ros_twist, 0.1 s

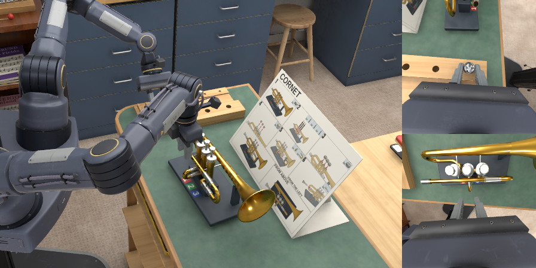R 489 45 177, 5 8 -100, 57 -82 -4, 25. L 385 331 76, 29 -60 -74, -90 -44 1, 26. Base. Camera 542 -982 1130, -1 76 -65, 99 7 7

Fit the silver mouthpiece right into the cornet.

right_twist: {linear: {x: 0.000, y: 0.000, z: 0.000}, angular: {x: 0.00, y: 0.00, z: 0.00}}
right_gripper: {position: 0.025}
left_twist: {linear: {x: 0.001, y: 0.002, z: 0.079}, angular: {x: 0.00, y: 0.00, z: 0.00}}
left_gripper: {position: 0.016}
cmd_vel: {linear: {x: 0.000, y: 0.000}, angular: {z: 0.00}}
